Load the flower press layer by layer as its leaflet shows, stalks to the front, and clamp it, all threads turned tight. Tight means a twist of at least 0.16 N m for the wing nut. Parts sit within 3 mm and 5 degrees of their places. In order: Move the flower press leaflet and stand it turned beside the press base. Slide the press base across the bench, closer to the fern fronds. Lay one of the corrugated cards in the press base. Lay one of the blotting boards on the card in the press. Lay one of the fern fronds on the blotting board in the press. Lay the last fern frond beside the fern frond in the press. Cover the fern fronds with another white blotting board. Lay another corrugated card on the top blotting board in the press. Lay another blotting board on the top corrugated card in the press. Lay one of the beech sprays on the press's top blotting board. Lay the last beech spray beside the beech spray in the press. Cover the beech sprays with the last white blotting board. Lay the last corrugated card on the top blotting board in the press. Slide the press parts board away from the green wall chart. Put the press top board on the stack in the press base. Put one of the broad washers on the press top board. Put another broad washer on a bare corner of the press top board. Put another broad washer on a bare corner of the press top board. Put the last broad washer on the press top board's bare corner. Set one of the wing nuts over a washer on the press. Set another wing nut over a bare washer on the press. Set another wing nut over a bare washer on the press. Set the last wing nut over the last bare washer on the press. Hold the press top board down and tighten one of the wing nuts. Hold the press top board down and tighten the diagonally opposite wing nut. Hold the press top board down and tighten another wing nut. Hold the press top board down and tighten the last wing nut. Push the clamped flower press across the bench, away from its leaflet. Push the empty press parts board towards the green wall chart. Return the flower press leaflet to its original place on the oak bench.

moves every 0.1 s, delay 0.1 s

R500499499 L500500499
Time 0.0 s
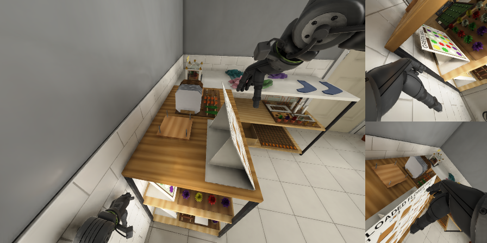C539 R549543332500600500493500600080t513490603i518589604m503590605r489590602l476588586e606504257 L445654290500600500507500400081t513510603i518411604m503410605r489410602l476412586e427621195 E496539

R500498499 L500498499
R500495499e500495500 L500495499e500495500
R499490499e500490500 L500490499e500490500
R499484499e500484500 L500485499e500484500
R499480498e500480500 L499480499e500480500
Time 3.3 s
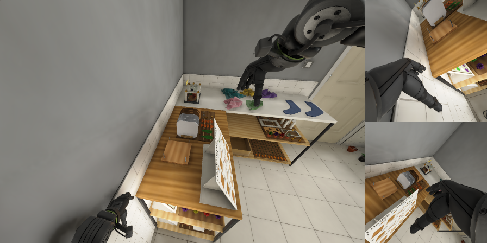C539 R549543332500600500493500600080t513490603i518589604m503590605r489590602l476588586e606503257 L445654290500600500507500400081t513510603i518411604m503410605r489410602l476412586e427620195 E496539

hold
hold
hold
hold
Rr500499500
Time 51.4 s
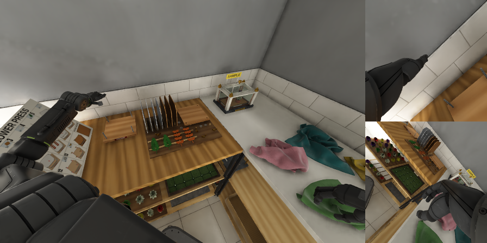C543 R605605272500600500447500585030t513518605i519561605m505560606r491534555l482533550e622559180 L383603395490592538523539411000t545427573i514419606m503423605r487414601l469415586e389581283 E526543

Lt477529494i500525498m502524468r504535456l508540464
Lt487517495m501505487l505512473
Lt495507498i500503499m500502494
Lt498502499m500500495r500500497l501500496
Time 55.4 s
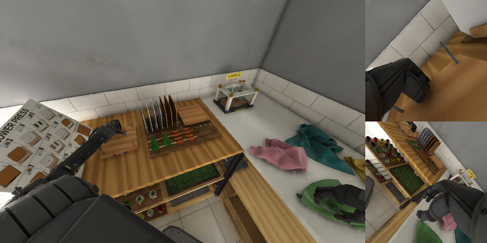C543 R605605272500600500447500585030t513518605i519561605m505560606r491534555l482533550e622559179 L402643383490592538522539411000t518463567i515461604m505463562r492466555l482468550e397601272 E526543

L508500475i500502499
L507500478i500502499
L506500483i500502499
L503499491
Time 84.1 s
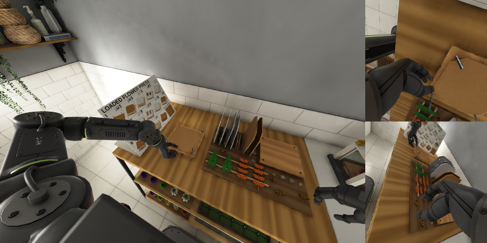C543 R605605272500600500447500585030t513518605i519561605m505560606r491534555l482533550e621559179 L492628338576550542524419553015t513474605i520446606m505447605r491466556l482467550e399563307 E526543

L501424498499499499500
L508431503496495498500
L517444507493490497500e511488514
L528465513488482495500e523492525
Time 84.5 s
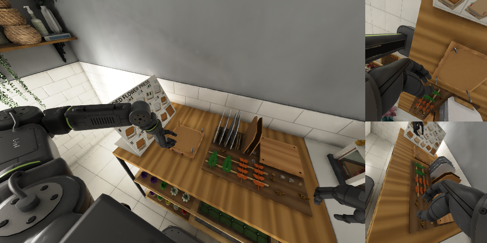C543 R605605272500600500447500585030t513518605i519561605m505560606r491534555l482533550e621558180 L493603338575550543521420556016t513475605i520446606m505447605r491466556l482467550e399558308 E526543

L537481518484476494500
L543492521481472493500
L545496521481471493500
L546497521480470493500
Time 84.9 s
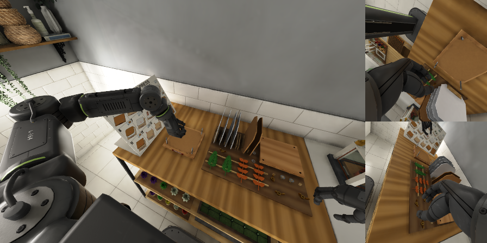C543 R605605272500600500447500585030t513518605i519561605m505560606r491534555l482533550e621559179 L506597345564556553497433574016t513475605i520446606m505447605r491466556l482467550e411557319 E526543

L546498522480470493500
L546498522480470493500
L546498523481470493500e543500520
L546498523481470492500
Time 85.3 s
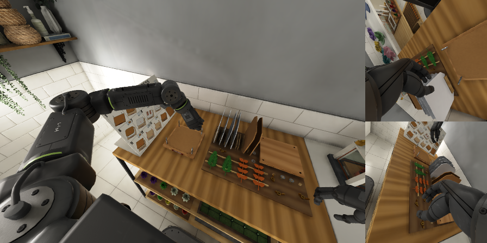C543 R605605272500600500447500585030t513518605i519561605m505560606r491534555l482533550e621559179 L522597354547566559463454581016t513475605i520446606m505447605r491466556l482467550e426558327 E526543

L546498523481469492500
L545498523481469492500
L545498523481470493500
L543498523481471493500
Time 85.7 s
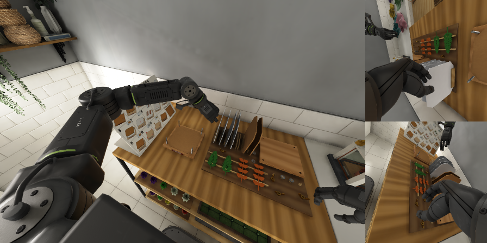C543 R605605272500600500447500585030t513518605i519561605m505560606r491534555l482533550e621559179 L538597362531577556431477569016t513475605i520446606m505447605r491466556l482467550e442559332 E526543

L540498522483473493500e544499505
L532498517487478494500
L522498512491484496500
L511499507495491497500
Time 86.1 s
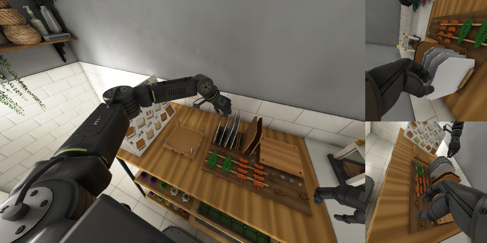C543 R605605272500600500447500585030t513518605i519561605m505560606r491534555l482533550e621559179 L551596369520586547412495547016t513475605i520446606m505447605r491466556l482467550e455558333 E526543

hold
hold
hold
hold
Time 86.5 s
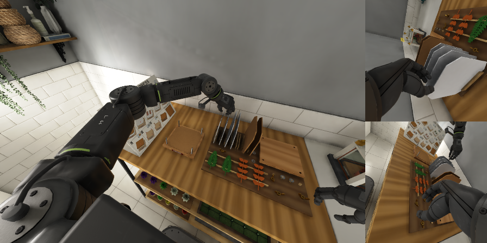C543 R605605272500600500447500585030t513518605i519561605m505560606r491534555l482533550e621559179 L554596371520587546410498542016t513475605i520446606m505447605r491466556l482467550e457558333 E526543

L499499499
hold
hold
L498499499
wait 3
L498504500
L498509500
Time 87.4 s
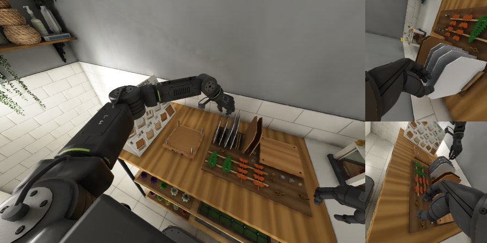C543 R605605272500600500447500585030t513518605i519561605m505560606r491534555l482533550e621559179 L553597371520587546410498543016t513475605i520446606m505447605r491466556l482467550e456558333 E526543

L498514501
L499517501
L499516501500499500500
L499514500
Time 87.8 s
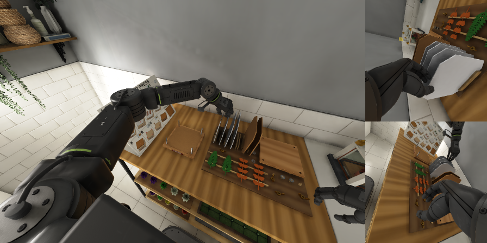C543 R605605272500600500447500585030t513518605i519561605m505560606r491534555l482533550e621559179 L553602371519587546409498542016t513475605i520446606m505447605r491466556l482467550e457561333 E526543

L498508500
hold
hold
hold
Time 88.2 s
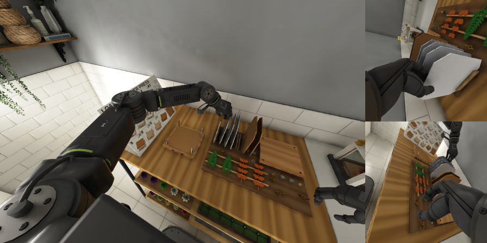C543 R605605272500600500447500585030t513518605i519561605m505560606r491534555l482533550e621559179 L553604372519587546409498542015t513474605i520446606m505447605r491466556l482467550e457563333 E526543

Lm501498501
hold
Lt500494499i500507499m500504500
Lt500494500m500505500
Li500507500m500506500
Lt500496500i500505500m500505500
Lt500495500i500505500m500506500
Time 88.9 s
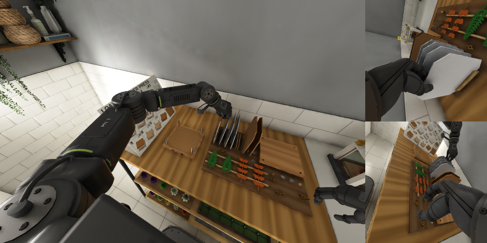C543 R605605272500600500447500585030t513518605i519561605m505560606r491534555l482533550e621559179 L553605372519587546409498542004t513469605i520453606m505452606r491466556l482467550e457563333 E526543

Li500505500m500505500
Lt500497499i499502499m500502499
Lt501489495i498505497m499504496r500500498l500500499
Lt502481491i497508496m499507495l500500498
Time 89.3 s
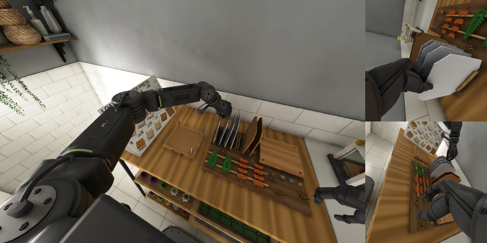C543 R605605272500600500447500585030t513518605i519561605m505560606r491534555l482533550e621559179 L553604372519587546409498542000t513468605i520456606m506456606r491466556l482467550e457563333 E526543

Lt502479491i498510496m499509495r500500497
L499499499t502481492i498510496l501500498
Lr500500498l501499498
L499497499r500500498
L499492499r500500498l500500498
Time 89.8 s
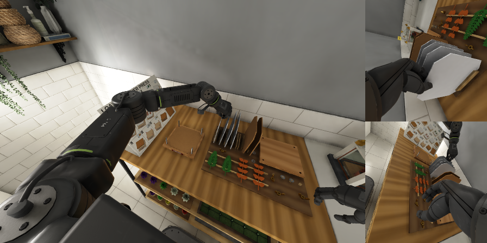C543 R605605272500600500447500585030t513518605i519561605m505560606r491534555l482533550e621559179 L553604372519587546409498542000t513466604i521456605m505456605r492466552l483466547e457563333 E526543

L499480499
L498465499r500500498l500500498e502480502
L498448499
L499433500
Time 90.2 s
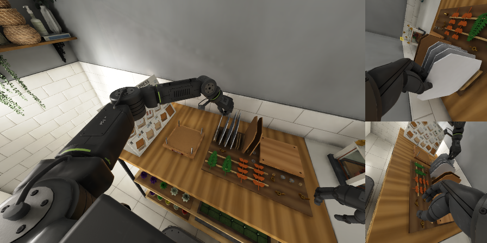C543 R605605272500600500447500585030t513518605i519561605m505560606r491534555l482533550e621559179 L553593371519587546409498542000t513466604i521456605m505456605r492466550l482466545e457556333 E526543

L498426499501501501500r500499498l500499499
L497426498501502501500
L492440496505504502500
L485463492510509503500e491480498
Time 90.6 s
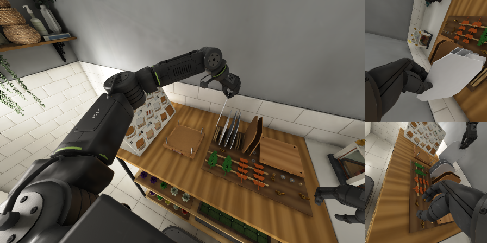C543 R605605272500600500447500585030t513518605i519561605m505560606r491534555l482533550e621559179 L552568371519586547410496544000t513466604i521456605m505456605r492465548l482466544e459545333 E526543

L476490489516514505500
L468513486520519507500
L464529484523521509500
L462535483524523510500
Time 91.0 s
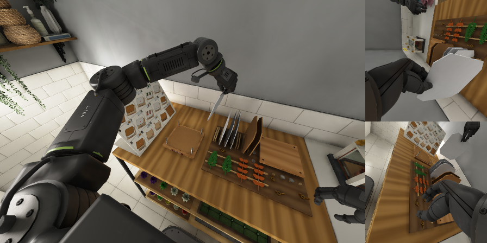C543 R605605272500600500447500585030t513518605i519561605m505560606r491534555l482533550e621559179 L543569367524575562422477558000t513466604i521456605m505456605r492465548l482466544e447545332 E526543

L462537483525523510500
L462538483525523510500
L462537483525523509500
L462537483524524509500e460513487
